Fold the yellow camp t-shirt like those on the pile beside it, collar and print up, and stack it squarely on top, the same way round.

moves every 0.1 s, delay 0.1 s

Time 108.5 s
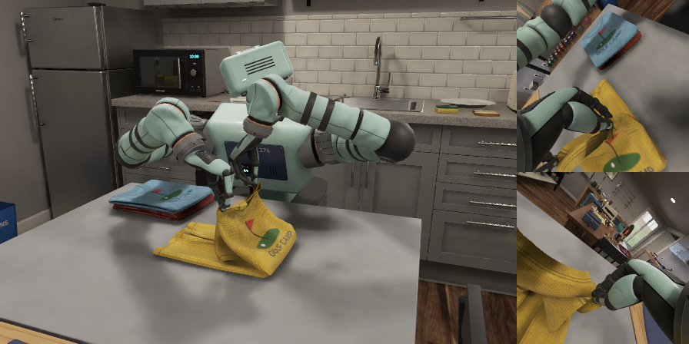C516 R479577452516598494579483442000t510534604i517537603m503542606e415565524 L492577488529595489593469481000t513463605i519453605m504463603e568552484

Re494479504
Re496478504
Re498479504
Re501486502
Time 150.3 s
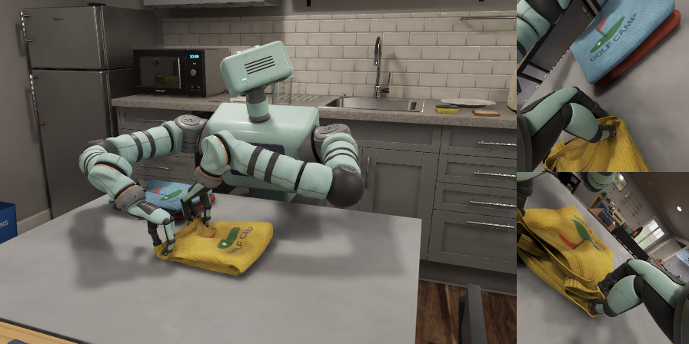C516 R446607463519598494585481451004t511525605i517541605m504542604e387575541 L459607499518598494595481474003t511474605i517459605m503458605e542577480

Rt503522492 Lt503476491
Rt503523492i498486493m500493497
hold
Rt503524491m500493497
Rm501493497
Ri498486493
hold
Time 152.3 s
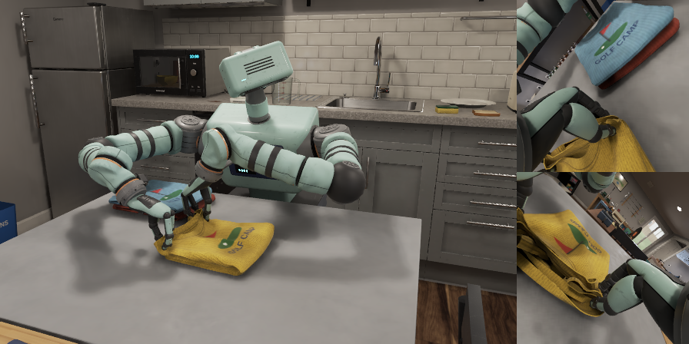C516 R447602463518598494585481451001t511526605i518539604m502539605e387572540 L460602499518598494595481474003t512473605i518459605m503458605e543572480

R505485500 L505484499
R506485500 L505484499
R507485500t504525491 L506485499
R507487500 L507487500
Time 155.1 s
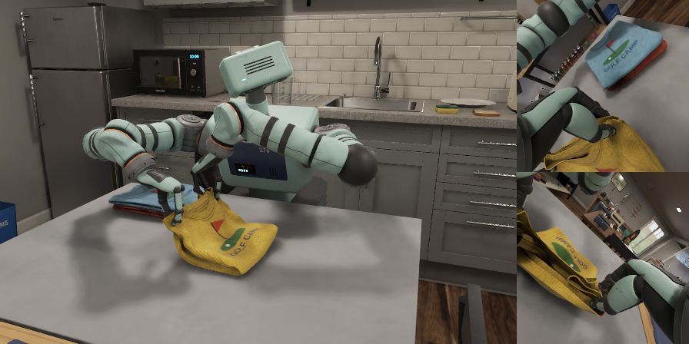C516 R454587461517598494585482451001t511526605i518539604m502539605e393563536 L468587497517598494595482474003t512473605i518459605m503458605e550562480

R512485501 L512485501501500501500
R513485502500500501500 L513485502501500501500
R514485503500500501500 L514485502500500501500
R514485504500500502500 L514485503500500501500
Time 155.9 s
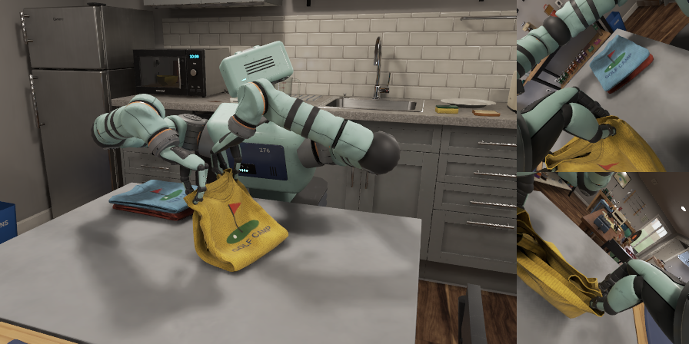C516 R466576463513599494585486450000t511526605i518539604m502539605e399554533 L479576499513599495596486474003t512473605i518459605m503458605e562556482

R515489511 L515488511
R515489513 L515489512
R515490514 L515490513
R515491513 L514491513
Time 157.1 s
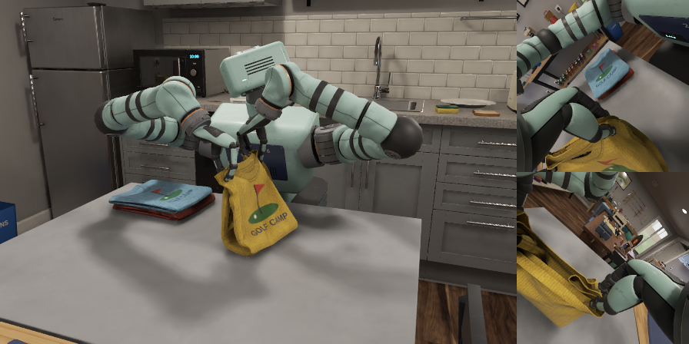C516 R479569474513599495585486450000t511526605i518539604m502539605e401548534 L492569510513599496596486474003t512473605i518459605m503458605e573550486

hold
hold
R499498502
hold
hold
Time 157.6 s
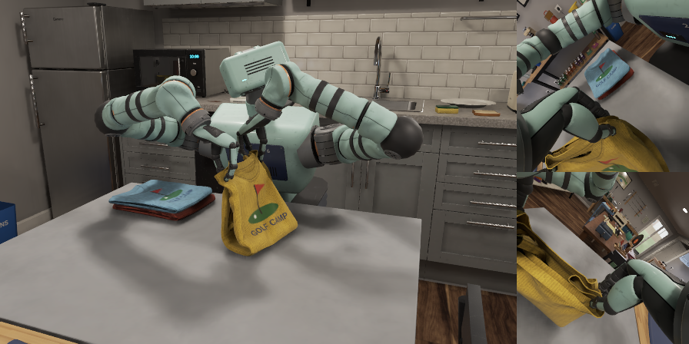C516 R479569474513599495585486450000t511526605i518539604m502539605e401547534 L493569510513599496596486474003t512473605i518459605m503458605e573550486

R500498501
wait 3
R500497502 L500497502
R500491503499500500500e502499500 L500492503499500500500e500496502
R500484503e504495501 L501485503e503486506
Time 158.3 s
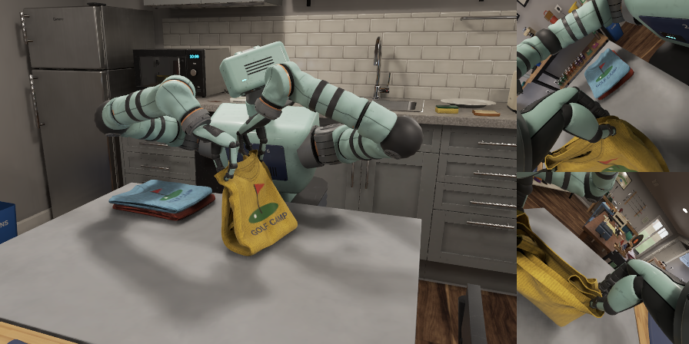C516 R479567474513599495585486450000t511526605i518539604m502539605e401547534 L493568510513599495596486474003t512473605i518459605m503458605e573549486

R501478504499500501500e507490502 L501479504499500500500e505478509
R501475504e509489502 L501475503499500500500e504476509
R500472502499500500500e509485504 L500473502e503474510
R499477501e508485505 L499477501e503477509
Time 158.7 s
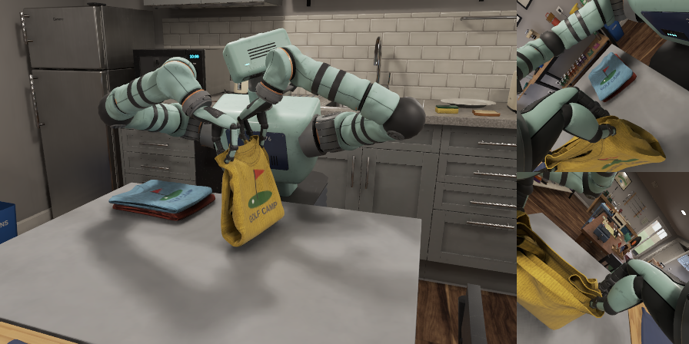C516 R480556475512599493586486450001t511526605i518539604m502539605e404540536 L493557511513599494596486474003t512473605i518459605m503458605e575537491

R499479501e509485505 L499479501e503478509
R499478501e509483505 L500477501e503477509
R500479501e509483505 L500477501e503477509
R500479501e510483504 L500479501e502478508
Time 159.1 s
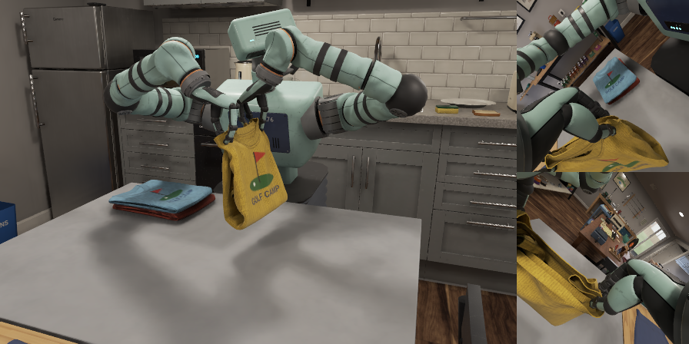C516 R480547475513599493586486450000t511526605i518539604m502539605e408532539 L493547511513599494596486474003t512473605i518459605m503458605e576526495

R500479501e510483504 L499479501e502479508
R499480500e510484504 L499479500e501479507
R499480500e510484504 L499480500e501480507
R499480501e510484504 L499480500e501480507
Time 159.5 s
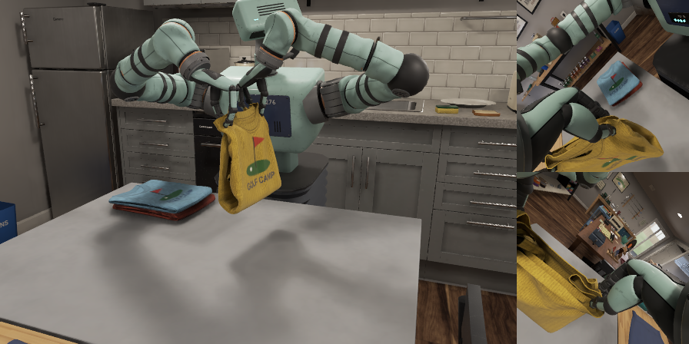C516 R479538474513599494586486450001t511526605i518539604m502539605e411524541 L493539510513599494596486474003t512473605i518459605m503458605e577516499

R499480501e511484504 L500479501e501479507
R500483500501500500500e512486503 L500481501e501480507
R499488500e511490502 L499487500501500500500e501484505
R499494500e507498501 L499494499e500492502
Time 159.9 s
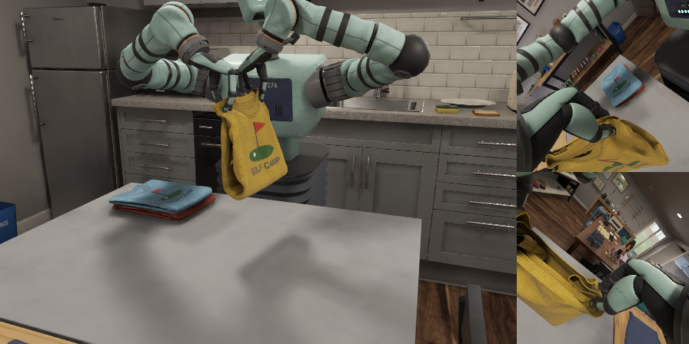C516 R479531474513599495586486450000t511526605i518539604m502539605e416517543 L493531510513599495596486474003t512473605i518459605m503458605e578506502

R499499500e504503499
L499499500
hold
hold
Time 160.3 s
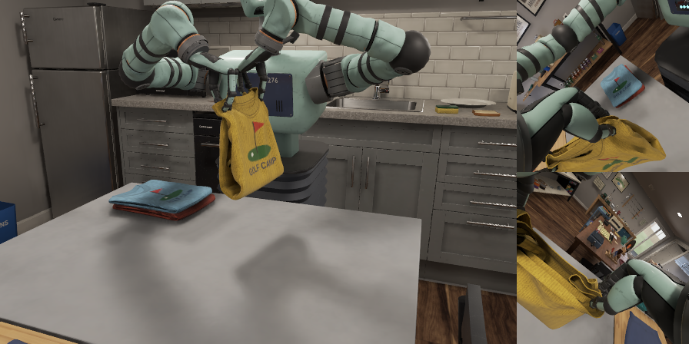C516 R479532473512599495586487450000t511526605i518539604m502539605e416518543 L492532509513599495596486474003t512473605i518459605m503458605e578506502

hold
hold
R500497502500500499500
hold
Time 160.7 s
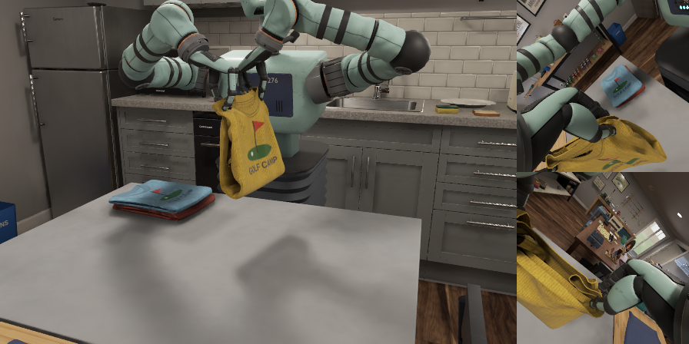C516 R479531474513599495586486450000t511526605i518539604m502539605e416518543 L493531510513599495596486474003t512473605i518459605m503458605e578506502

R499498501
hold
hold
hold
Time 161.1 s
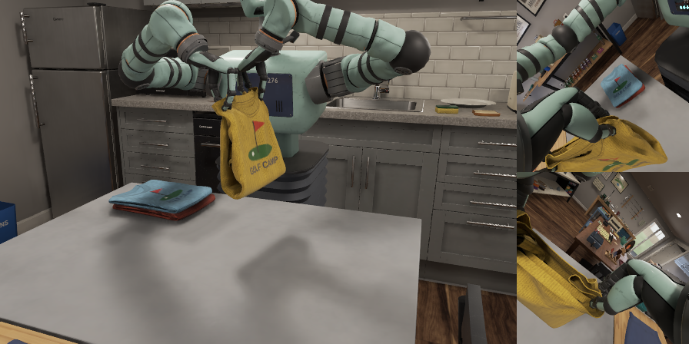C516 R479531474513599495585486450000t511526605i518539604m502539605e416518543 L493531510513599495596486474003t512473605i518459605m503458605e578506502

hold
hold
hold
hold
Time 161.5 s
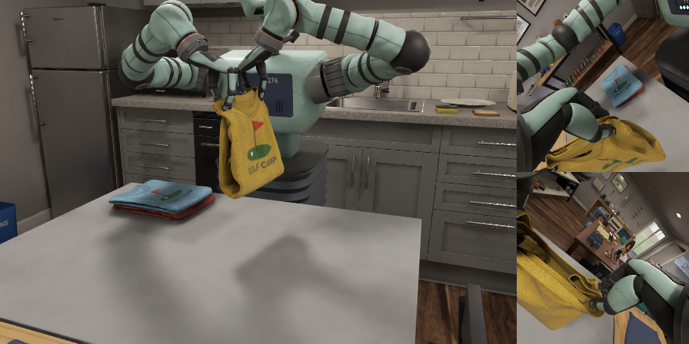C516 R479531474513599495585486450001t511526605i518539604m502539605e416518543 L493531510513599495596486474003t512473605i518459605m503458605e578506502

hold
hold
hold
B499498500
B496492500
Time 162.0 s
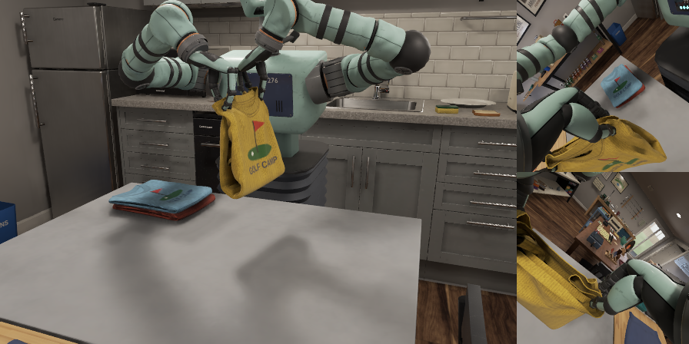C516 R479531474513599495585486450000t511526605i518539604m502539605e416518543 L493531510513599495596486474003t512473605i518459605m503458605e578506502

B490481500
B484468500
B479458500
B476451499
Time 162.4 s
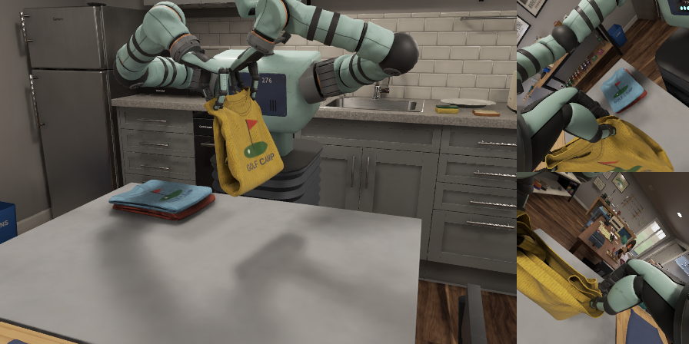C516 R470531484513599495586486450000t511526605i518539604m502539605e405518554 L483531520513599495596487474003t512473605i518459605m503458605e567505513

B474447499
B473446500
B474448500
B477454499
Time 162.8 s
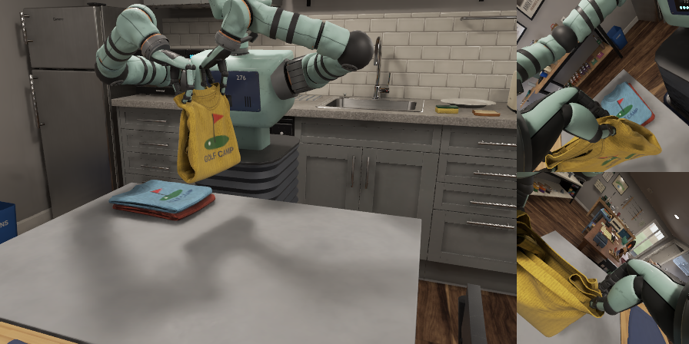C516 R451531504513599495585486450001t511526605i518539604m502539605e388518572 L464531540513599495596486474003t512473605i518459605m503458605e550506532

B480461499
B485470500
B491482500
hold
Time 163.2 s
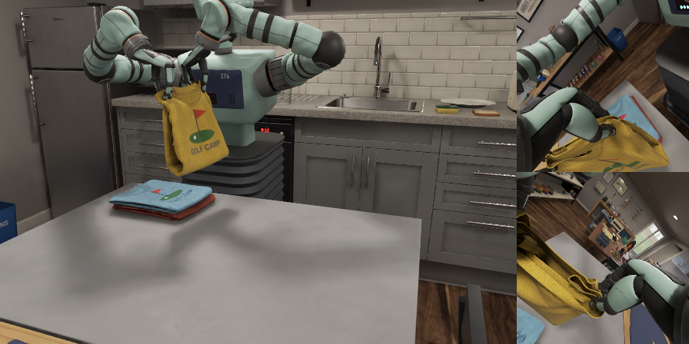C516 R439531516514599494585485450001t511526605i518539604m502539605e378518584 L453531552513599495595486474003t512473605i518459605m503458605e539506543

hold
hold
hold
hold
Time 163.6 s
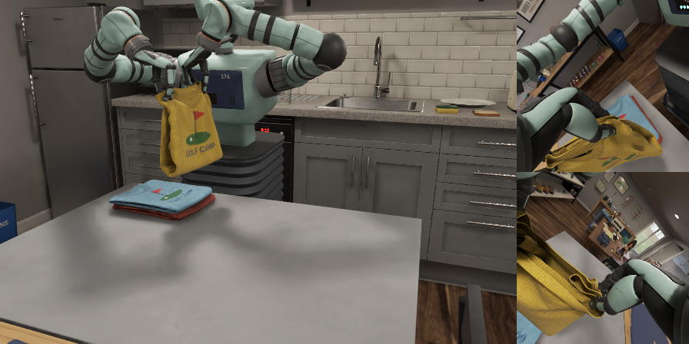C516 R441532514513599495585486450000t511526605i518539604m502539605e378518584 L455532549513599496596487474003t512473605i518459605m503458605e539506543

hold
hold
hold
hold
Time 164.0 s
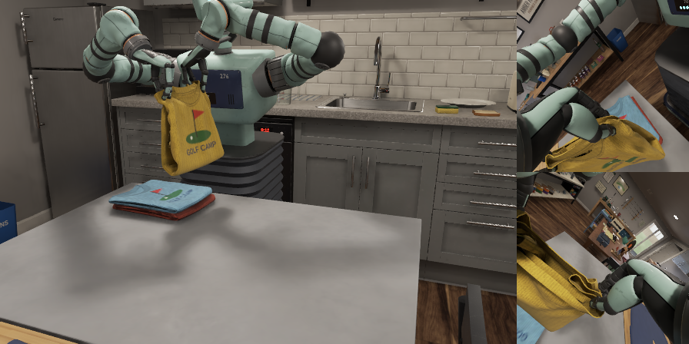C516 R440531515513599495585486450001t511526605i518539604m502539605e378518584 L454531551513599495596486474003t512473605i518459605m503458605e539506543

hold
hold
hold
hold
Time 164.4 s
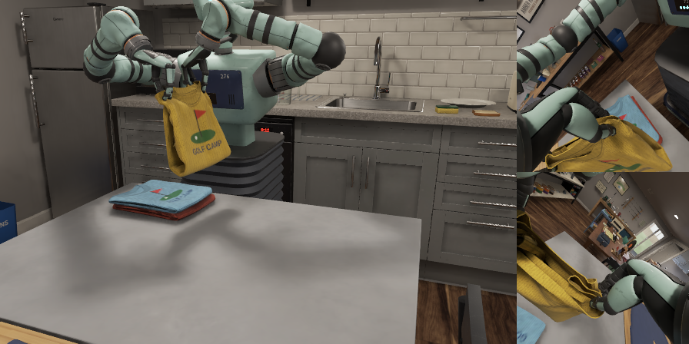C516 R441531514513599495585486450000t511526605i518539604m502539605e378518584 L454531550513599495596486474003t512473605i518459605m503458605e539506543

hold
hold
hold
hold
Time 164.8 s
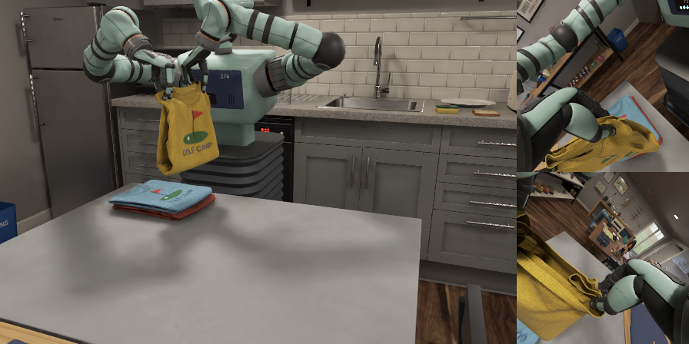C516 R440531514513599495585486450001t511526605i518539604m502539605e378518584 L454531550513599495596486474003t512473605i518459605m503458605e539506543

hold
hold
hold
hold
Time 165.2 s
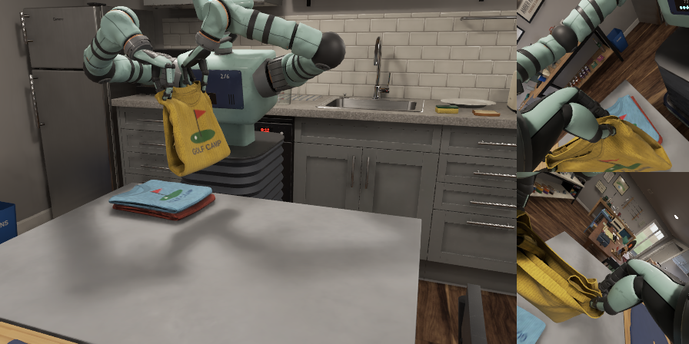C516 R440531514513599495585486450000t511526605i518539604m502539605e378518584 L454531550513599495596486474003t512473605i518459605m503458605e539506543

hold
hold
hold
hold
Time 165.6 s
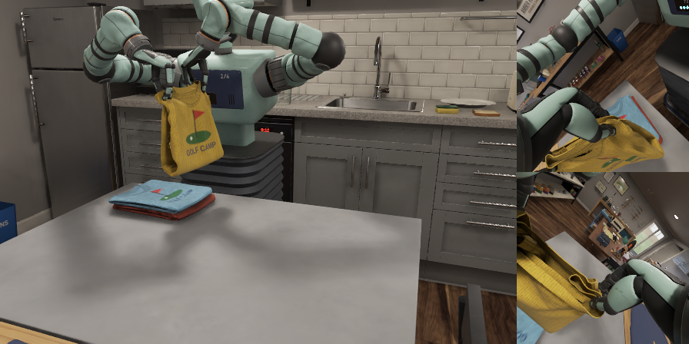C516 R440531514513599495585486450000t511526605i518539604m502539605e378518584 L454531550513599495596486474003t512473605i518459605m503458605e539506543

hold
hold
R500504502 L499504502
R500509502 L499509502
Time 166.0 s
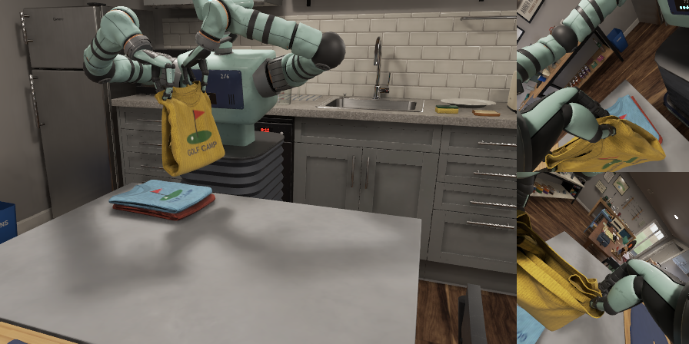C516 R441532515513599495585486450000t511526605i518539604m502539605e377519584 L454532550513599495596486474003t512473605i518459605m503458605e539506543

R499512502 L498511502
R499513502 L498512502
R499513502 L498513502
R500513502 L497513503
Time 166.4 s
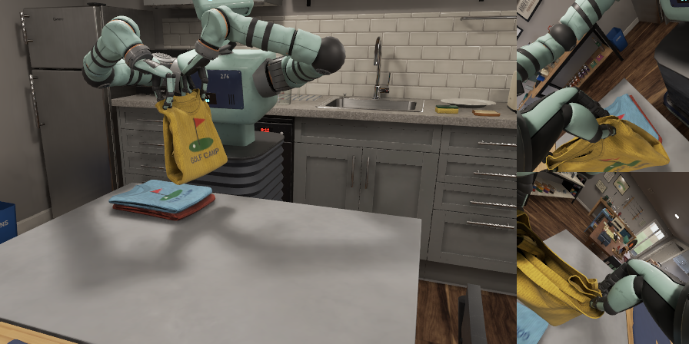C516 R440538515513599495585486450000t511526605i518539604m502539605e376523584 L453538551513599495596486474003t512473605i518459605m503458605e539510542

R500513502 L497513503
R499513502 L497513503
R499514502 L496513503
R499514502 L495513503
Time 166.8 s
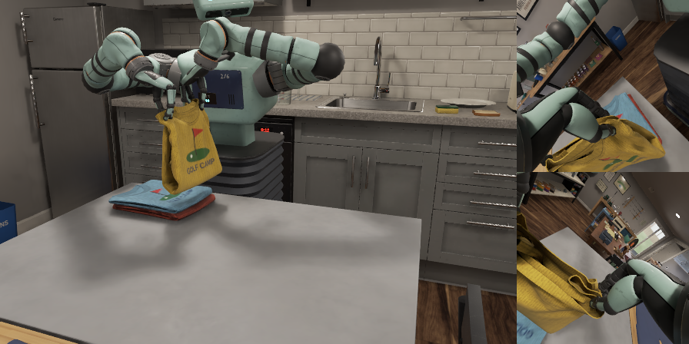C516 R440545515513599495585486450000t511526605i518539604m502539605e375527585 L452545551513599495596486474003t512473605i518459605m503458605e538513541

R499513502500499500500 L495513503
R499512502 L496513503
R499512502 L495513504
R499511502 L494511504
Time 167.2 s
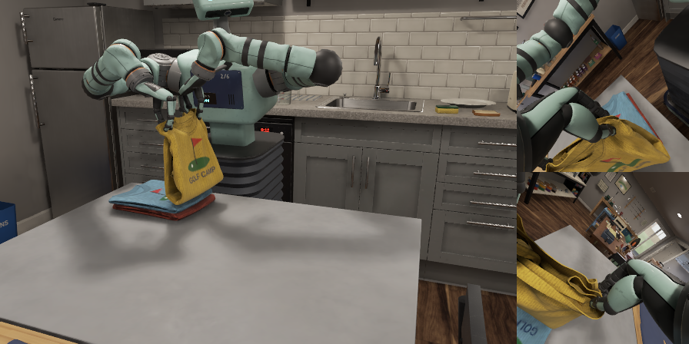C516 R440551515513599495586486450000t511526605i518539604m502539605e374531585 L450551552513599495596486474003t512473605i518459605m503458605e537517540

R497511502500500499500 L494510504499499499500
R496510503499500498500 L493510504499499497500
R494509504499500498500 L491510504499500497500
R491509505499500498500 L490509505499500498500
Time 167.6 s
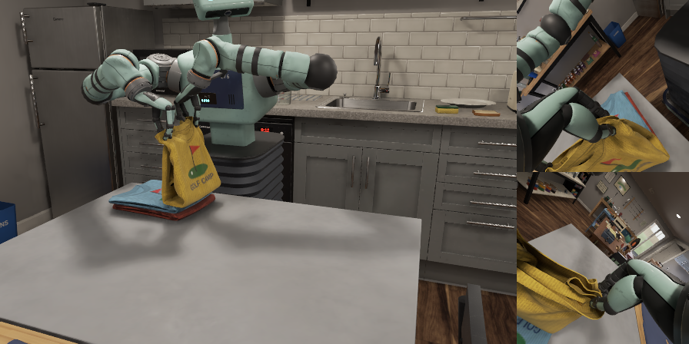C516 R438557515515599494585484451000t511526605i518539604m502539605e372536587 L447557553516599494595483475003t512473605i518459605m503458605e532519539

R489508506499500497500 L490509506499500498500
R489508506499500497500 L489508506499500498500
R487508506499500498500 L489508506499500497500
R487507507499500498500 L489507505498500497500
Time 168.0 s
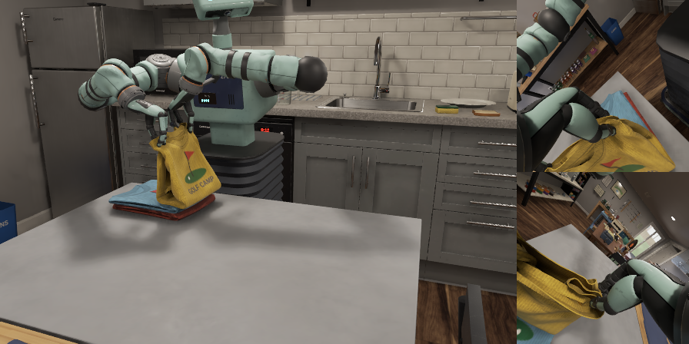C516 R433561517519598493585480451000t511526605i518539604m502539605e368541591 L442561555520598493594479475003t512473605i518459605m503458605e526520538

R486507507500500498500 L488507506498500498500
R486507507500500498500 L488507506499500498500
R486507507499500498500 L489508506499500498500
R486507506499500498500 L489508506499500498500
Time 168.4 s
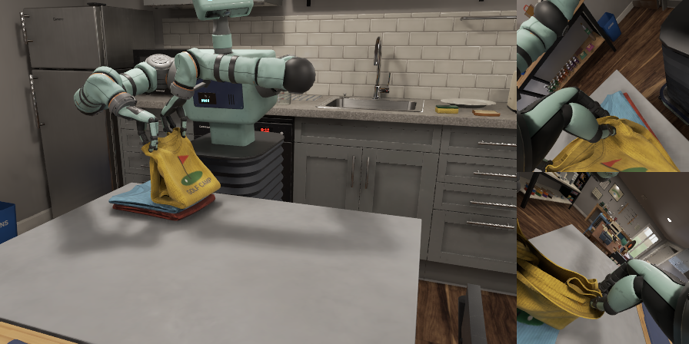C516 R427565520522597492584477451000t511526605i518539604m502539605e363545595 L437565557524597491594475475003t512473605i518459605m503458605e518521537

R487508506499500498500 L489508505499500497500
R488508506499500498500 L490508505499500497500
R489507506499500497500 L491508505499500498500
R490508505 L492508505498500498500
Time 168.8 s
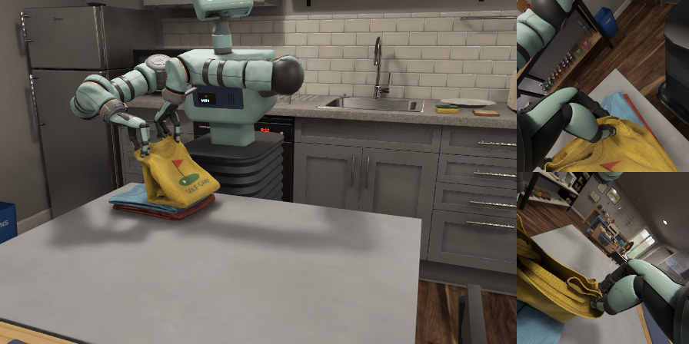C516 R421569522526596490583473451000t511526605i518539604m502539605e359549600 L432569559528596491592471476003t512473605i518459605m503458605e511522537

R491509505499500498500 L493508505498500498500
R492508505499500498500 L493508504499500497500
R492508505499500498500 L493508504499500497500
R492508504499500498500 L493508504499500498500
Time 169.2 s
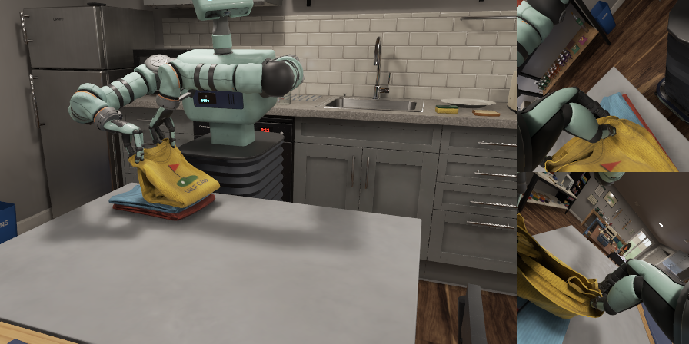C516 R417573524529595489582470452000t511526605i518539604m502539605e357553603 L429573560532594489591466476003t512474605i518459605m503458605e505523538

R493508504499500497500 L494508504499500498500
R493508504 L495507504499500497500
R493507504499500498500 L495507504499500497500
R493507504 L495507503498500498500
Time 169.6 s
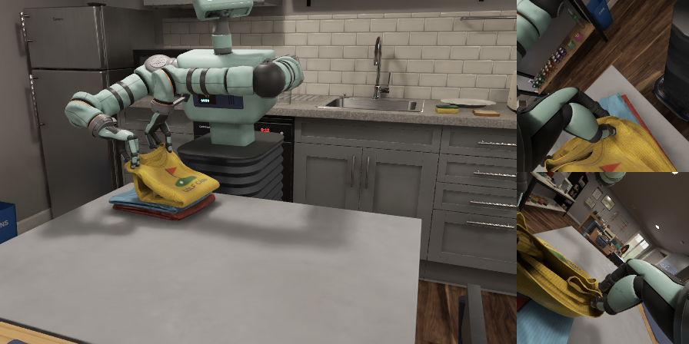C516 R414577525532594488581466452000t511526605i518539605m502539605e356557607 L426578561536592488589462477003t512474605i518459605m503458605e500524539

R494507503499500498500 L495506504498501498500
R495507503 L496506503499500498500
R496506503500500498500 L496506503499500498500
R496506503 L497506503499500498500
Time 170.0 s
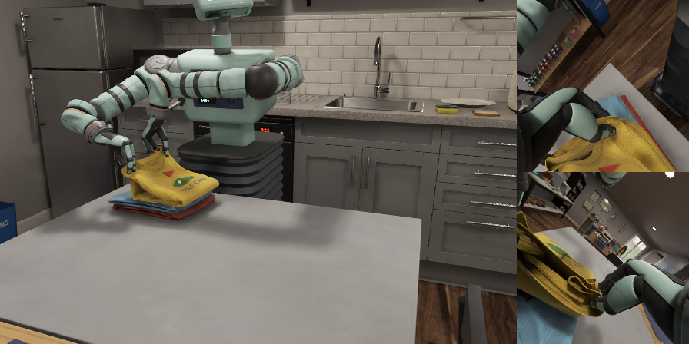C516 R411581526535593487580463452000t511526605i518539605m502539605e356560609 L424581562539591486588458477003t512474605i518459605m503458605e496525540

R496505503499500499500 L497505503
R496504503499500499500 L497504502499500499500
R498502502 L499502502
hold
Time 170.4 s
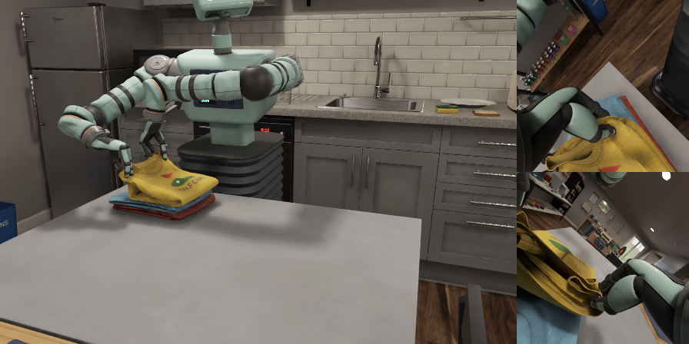C516 R409583527537592487579462452000t511526605i518539605m502539605e356562611 L422583563541590485587456477002t512474605i518459605m503458605e493526541

hold
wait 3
R502498501
hold
R502499500
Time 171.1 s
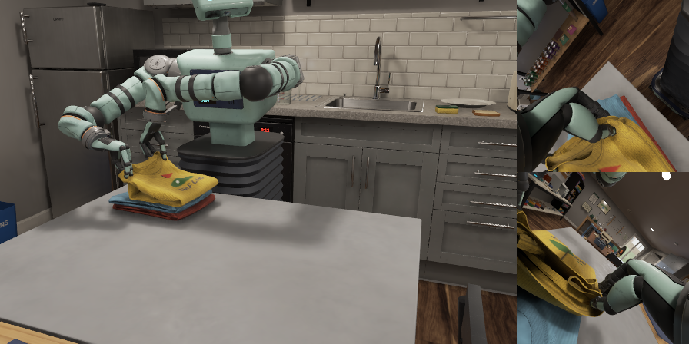C516 R410583527537592487579462452000t511526605i518539605m502539605e356562611 L422583563541590485587457477002t512474605i518459605m503458605e493526541

hold
R501498501
hold
hold
hold
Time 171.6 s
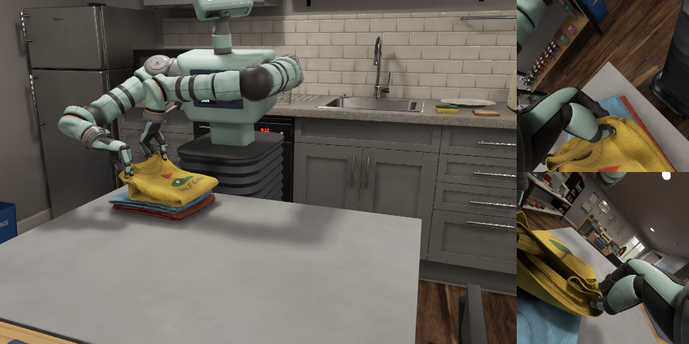C516 R410583526537592487579462452000t511526605i518539605m502539605e356562611 L422583563541590485587457477002t512474605i518459605m503458605e493526541

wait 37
R499501502499500499500 L499501501500500499500
R497503503499500498500 L498503502500500498500
R496504503 L497504503500500498500
R495505503499500498500 L496505503499500498500
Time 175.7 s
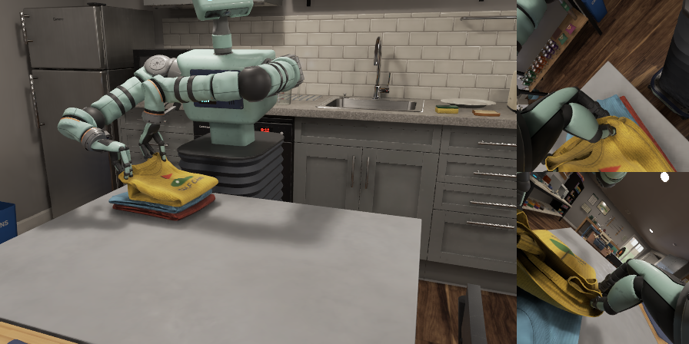C516 R409585527538591486578460453000t511526605i518539605m502539605e356564612 L421585563543589485586455477002t512474605i518459605m503458605e491527542

R495505503499500498500 L496506503499500498500
R495505504499500498500 L497507503499500498500
R495507504499500498500 L497507503499500498500
R495507504499500497500 L496507503499500498500
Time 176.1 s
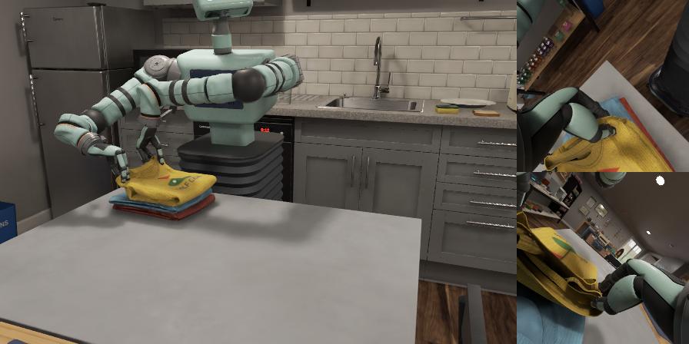C516 R406588528541590485577457453000t511526605i518539605m502539605e356566615 L419588564546587484585452478002t512474605i518459605m503458605e487528543

R495507504499500497500 L495507503499500497500
R495507503499500498500 L496507503499500497500
R495506503499500498500 L496507503499500498500
R496506503499500498500 L497506502499500498500
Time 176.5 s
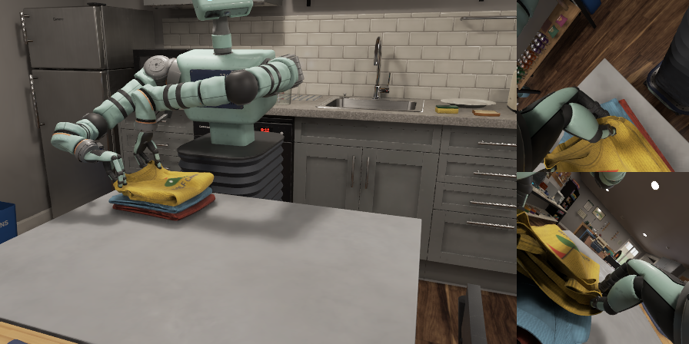C516 R403591529545588483575453454000t512526605i518539605m502539605e356569617 L417592565549585483583448479002t512474605i518459605m503458605e482530545

R496506503499500498500 L497506502499500498500
R497506502499500498500 L497506502499500498500
R497506502499500498500 L498505502
R497504502 L499504502499500499500
